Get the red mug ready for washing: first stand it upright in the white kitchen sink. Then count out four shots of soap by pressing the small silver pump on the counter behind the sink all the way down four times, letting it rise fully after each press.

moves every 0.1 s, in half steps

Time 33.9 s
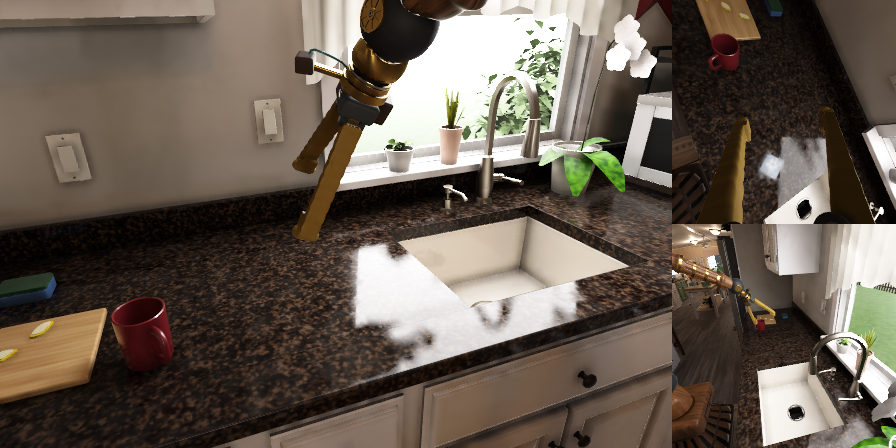C524 R480564425456583536495458591140

R404540443477510512500
R406538442477510512500
R406540442478512510500
R406538442478512510500
R405540441478512510500
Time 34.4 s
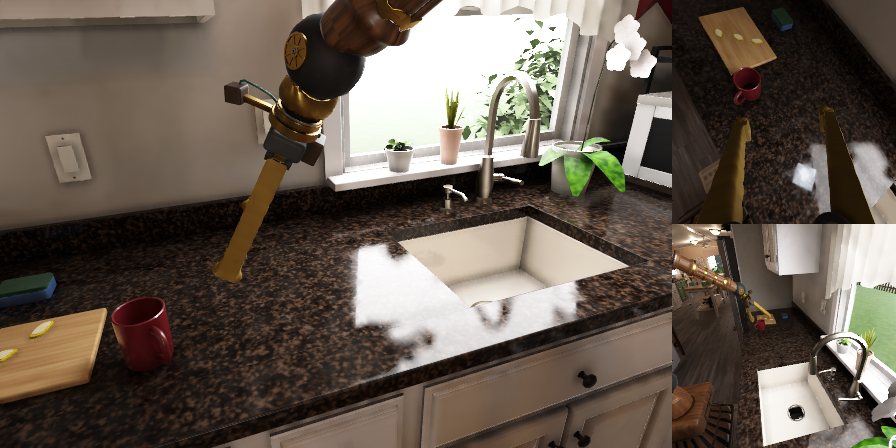C524 R452576408453585525511478597140

R407538441478512510500
R408540439477514508500
R413536442477514508500
R423532449482512508500
R441524462485508506500
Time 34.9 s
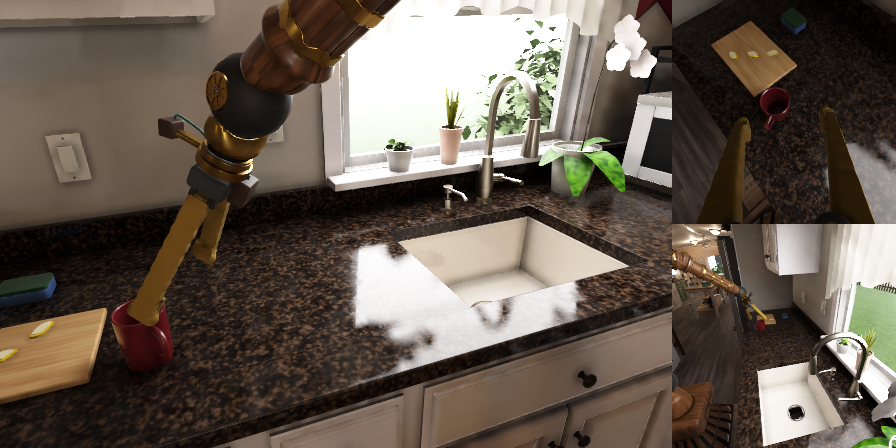C524 R430585393451586516525496597140

R462516474491504504500
R480508486494502503500
hold
hold
R497502501499498502490
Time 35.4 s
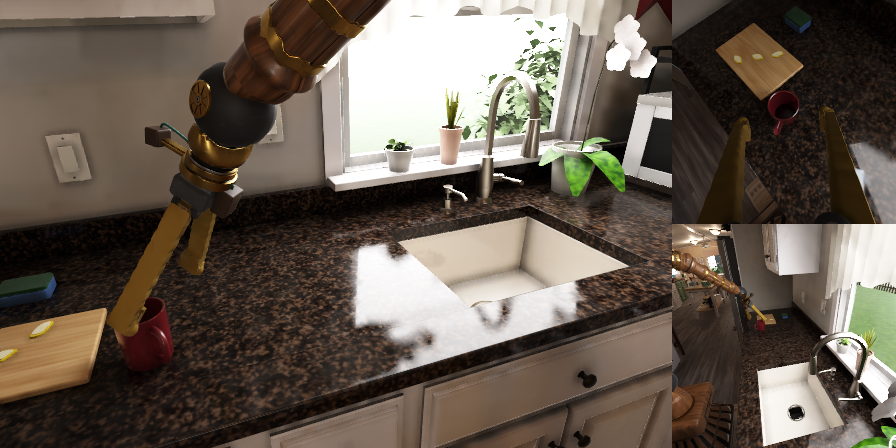C524 R426587390450586514527500596140

R486520504
R472538505500500500476
R461556508
R456562509500500500471
R461556508
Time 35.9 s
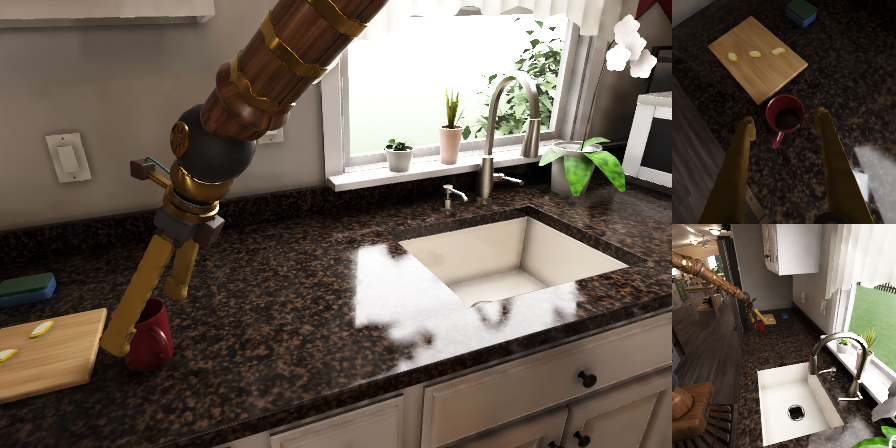C524 R417600392451586513526500596117

R471544507502500501481
R479536504
R484530505
R489516503
R497504501
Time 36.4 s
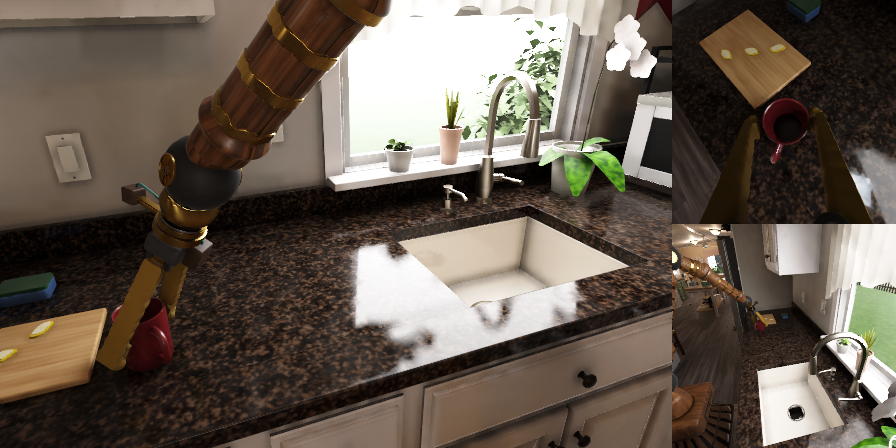C524 R413607393450586514527500596102

hold
R500498500499500502460
R500498500499500502460
R500500500500500500460
hold
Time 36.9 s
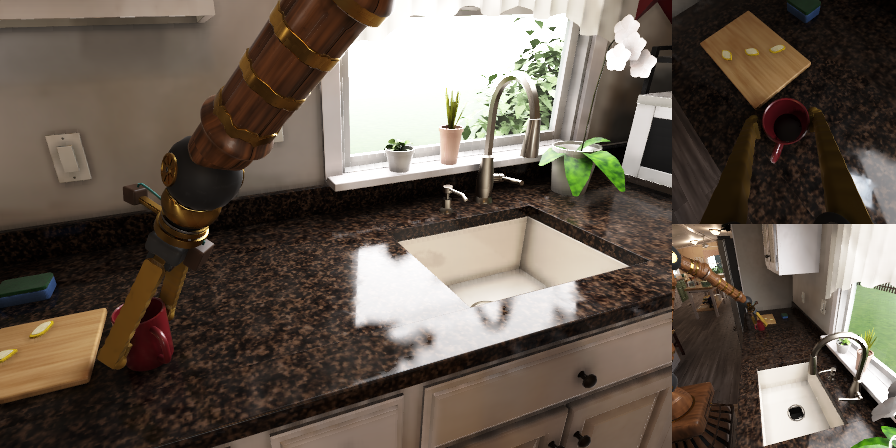C524 R413607393450585514527500596095

R500500500500500500460
R500500500500500500460
R500500500500500500460
R500500500500500500490
R500496500500500500490
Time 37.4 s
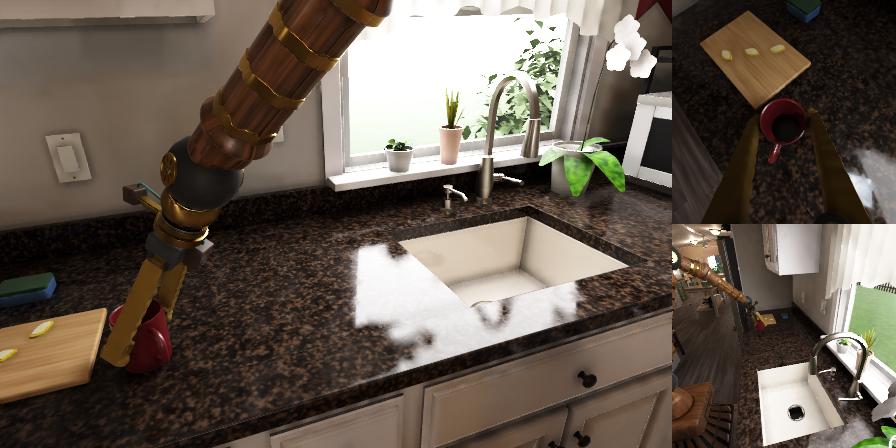C524 R413607393450585514527500596084

R502476501500500500490
R503452502
R512436507
R522430515
R527440518
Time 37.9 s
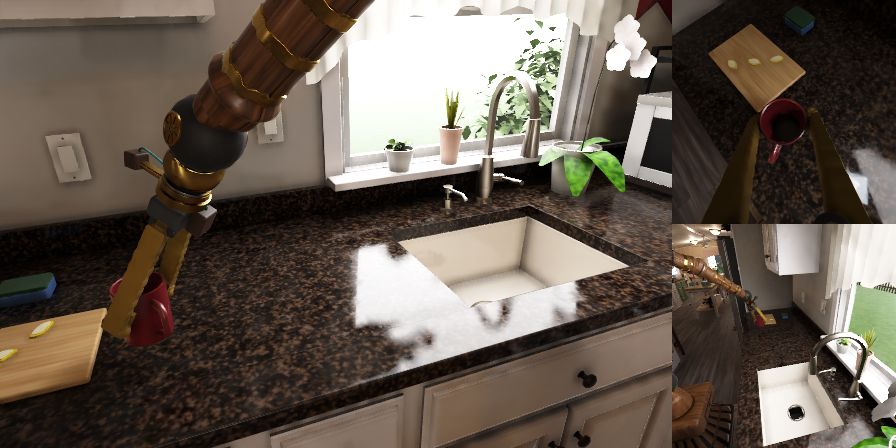C524 R415595395450585514526500596084

R526456515
R516478509
hold
hold
hold
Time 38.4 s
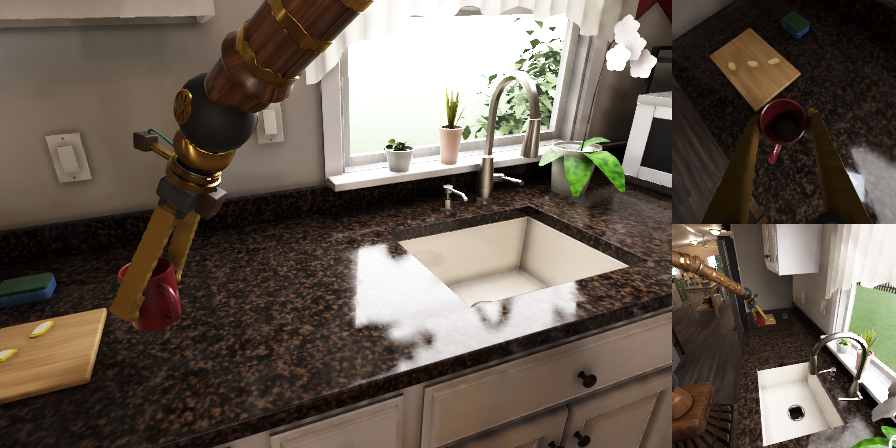C524 R419590397450585514527500596084

R520498514500502500500
R542496528500504500500
R566496542500504500500
R582498551501506498500
R588498557501508498500
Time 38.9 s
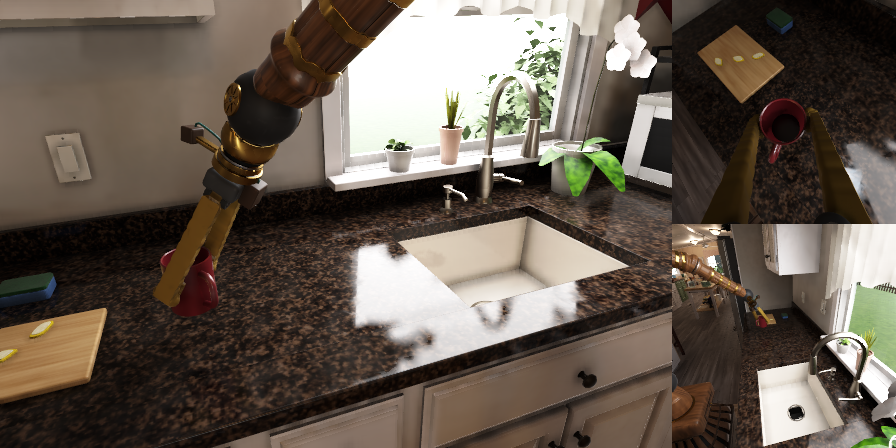C524 R434590407450585515530500595084

R591498558501508498500
R593498559499510497500
R593498559499510497500
R590496560502510497500
R592498561502510497500
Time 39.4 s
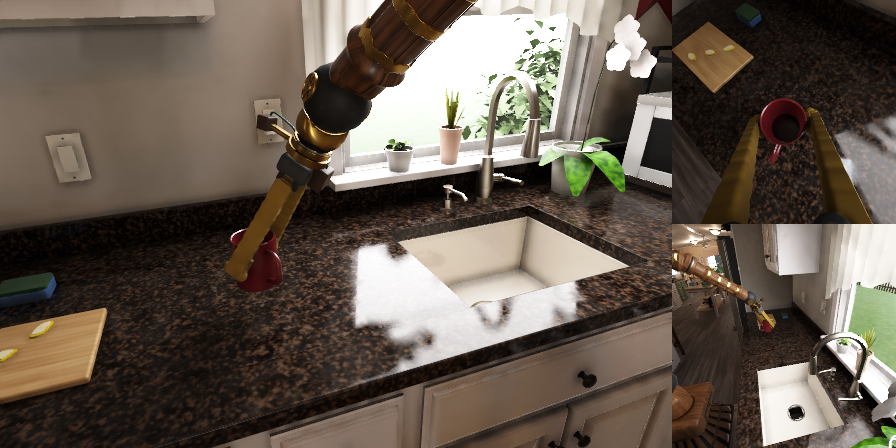C524 R458589424451585519537501593084

R593500559502510497500
R593498559501512498500
R591498558501512498500
R591498558502512497500
R592498561500510496500
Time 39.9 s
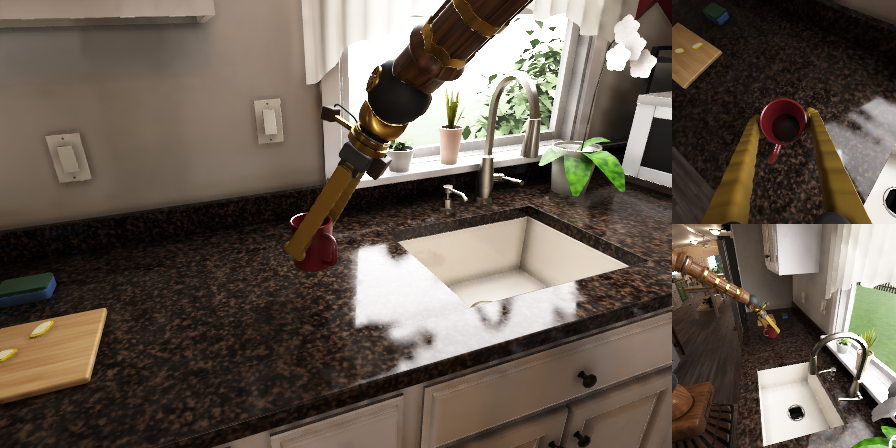C524 R483589440453585523545501589084

R592498561500510496500
R590500560501512498500
R591498558501512498500
R593498559502512497500
R592498561502512497500
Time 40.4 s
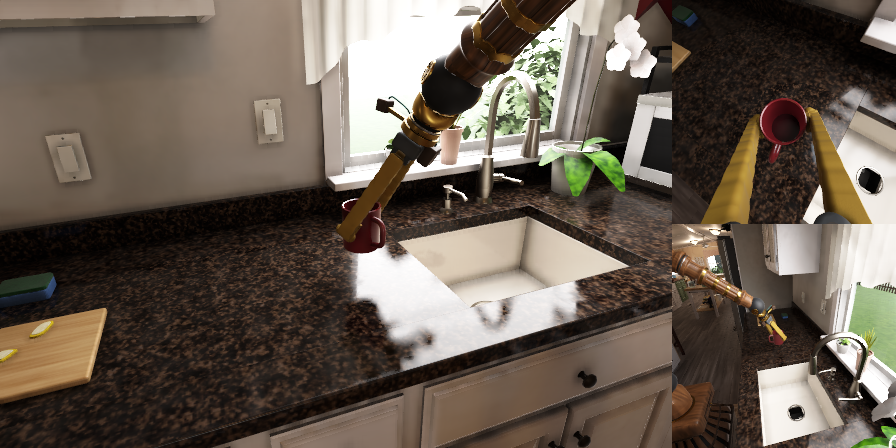C524 R505589454455585527553501585084

R592500561502510497500
R592498561499510497500
R591498558499512497500
R591498558502512497500
R592498561502510497500
